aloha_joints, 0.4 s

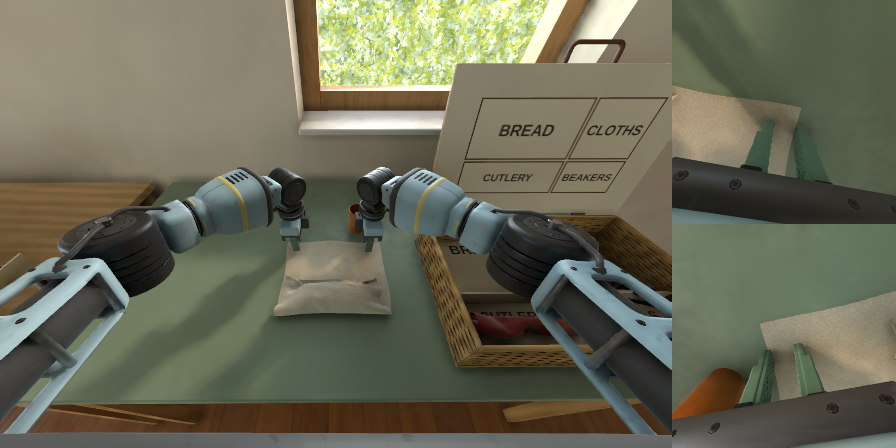R joints 102 10 -88 53 79 -82 -47, 623 -94 16, -1 0 -100, -100 0 1, 24. L joints 102 13 -90 54 81 -80 -47, 628 119 13, 1 1 -100, 100 2 1, 24. Torso joints 420. Base. Head 0 45. Camera 189 0 530, 71 0 -70, 0 -100 0
[1.787, 0.227, -1.574, 0.948, 1.412, -1.401, -0.817, 0.22, 1.772, 0.177, -1.534, 0.926, 1.386, -1.431, -0.817, 0.22, 0.420, 0.000, 0.000, 0.000, 0.002, 0.782]

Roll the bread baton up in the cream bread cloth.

[1.788, 0.227, -1.577, 0.951, 1.413, -1.399, -0.815, 0.22, 1.770, 0.176, -1.534, 0.924, 1.386, -1.429, -0.818, 0.22, 0.420, 0.000, 0.000, 0.000, 0.002, 0.784]
